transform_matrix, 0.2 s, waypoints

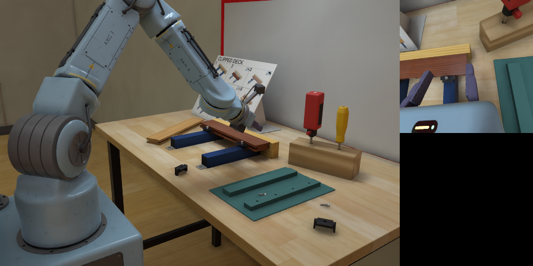R 657 99 118, 82 5 -57, 7 -100 0, 67. Base. Camera -52 -665 431, 52 80 -31, 84 -55 0
matrix: 0.570 0.070 0.819 0.657 0.044 -0.998 0.055 0.099 0.821 0.005 -0.571 0.118; gripper: 0.067
base: 0.000 0.000 0.000

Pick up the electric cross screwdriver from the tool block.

matrix: 0.561 0.139 0.816 0.681 0.077 -0.990 0.116 0.056 0.824 -0.002 -0.567 0.145
